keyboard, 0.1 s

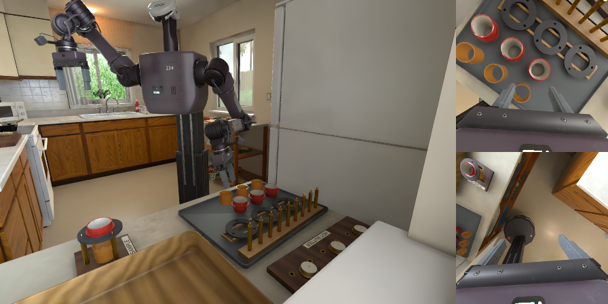R -579 -23 876, 0 100 0, -96 0 27, 110. L 4 340 815, 25 96 -9, -30 -1 -95, 70. Base. Camera 452, 0 26 97, 100 1 0

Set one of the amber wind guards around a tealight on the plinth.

L> a5 f8 w9
